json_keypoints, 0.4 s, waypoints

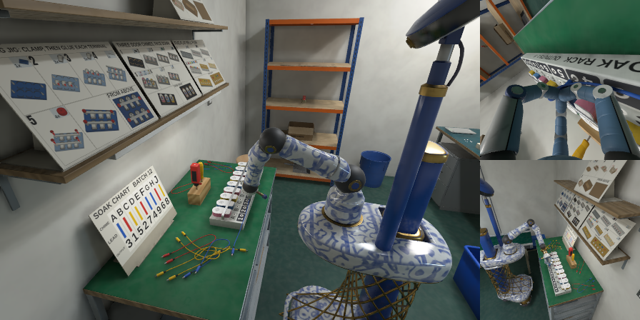R 502 -267 77, 17 -80 -58, 81 45 -38, 1, tips 0 -9 132, 6 3 129, -7 7 133. Base. Camera 266 919 837, 21 -87 -43, -97 -24 0
{"arm": {"points": [481.0, -171.4, 146.5, 493.0, -271.7, 80.9, 510.0, -262.3, 73.0], "thumb": [0.0, -8.8, 132.5], "index": [5.9, 3.3, 129.0], "middle": [-7.4, 6.5, 133.0]}, "base": [0.0, 0.0, 0.000]}

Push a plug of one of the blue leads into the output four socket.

{"arm": {"points": [481.4, -173.2, 145.1, 493.4, -271.6, 76.7, 509.6, -262.4, 69.2], "thumb": [0.0, -3.0, 128.2], "index": [1.8, 0.6, 126.1], "middle": [0.2, 0.0, 125.3]}, "base": [0.0, 0.1, 0.000]}
